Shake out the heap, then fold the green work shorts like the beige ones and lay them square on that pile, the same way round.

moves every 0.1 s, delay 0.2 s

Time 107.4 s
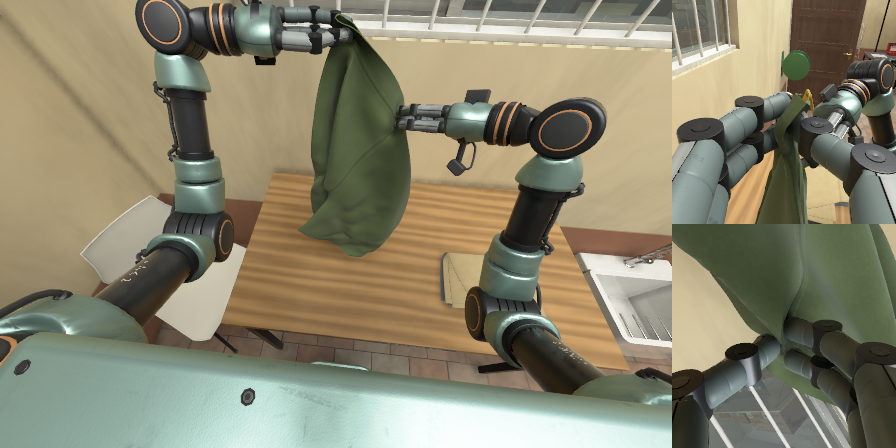C556 R532568355429534562430453446012t500483645i512513647m488512646e573615276 L501535360600503506506500400000t500507646i512496647m488496647e437597308

Rm500509500
Ri500502500m500504500
hold
hold
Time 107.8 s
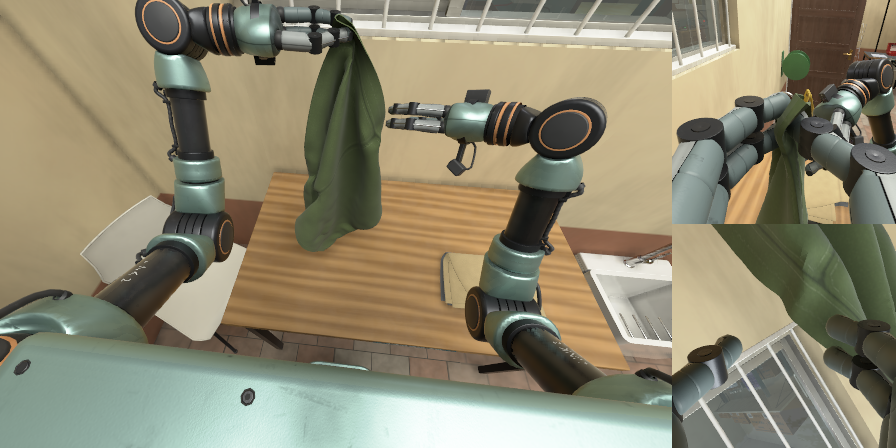C556 R532568355429534562430453446055t500463645i512535646m488535646e573615276 L501536360600503506506500400000t500507646i512496647m488496647e437597308

L500499498
hold
R499499498
hold
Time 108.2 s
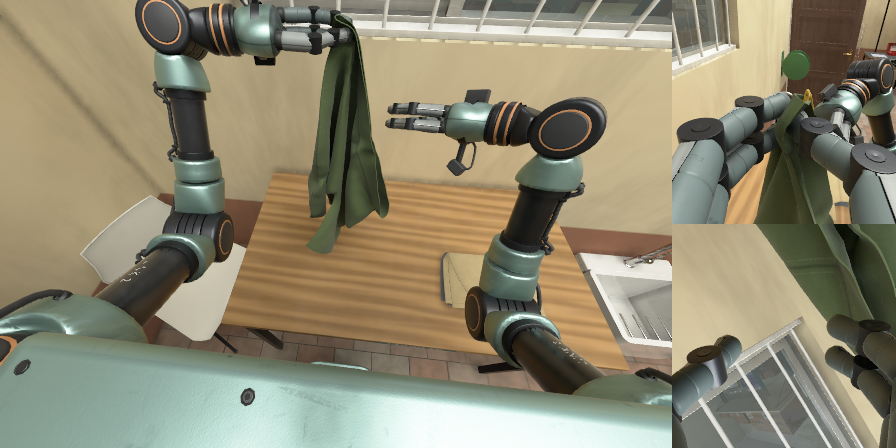C556 R532568355429534562430453446055t500463645i512536647m488535647e573615276 L501536360600503506506500400000t500507646i512496647m488496647e437597308

hold
hold
hold
hold
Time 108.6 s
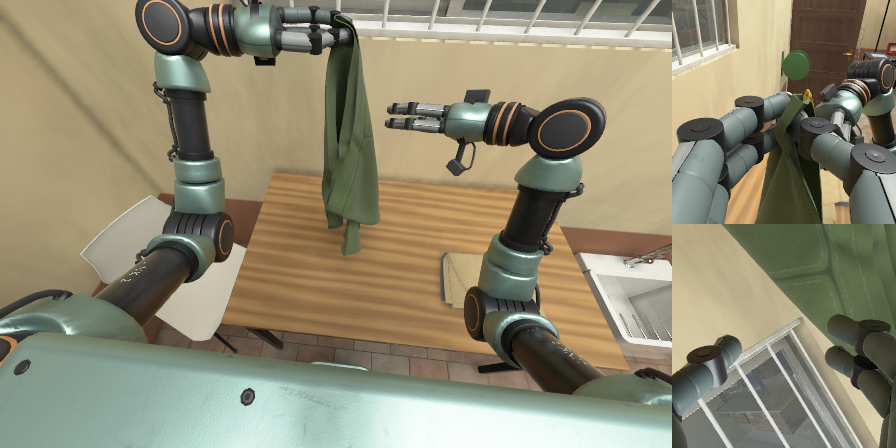C556 R532568355429534562430453446055t500463645i512536647m488535647e573615276 L501536360600503506506500400000t500507646i512496647m488496647e437597308

R502495493
R506491487
R513489481501501500500
R519489477
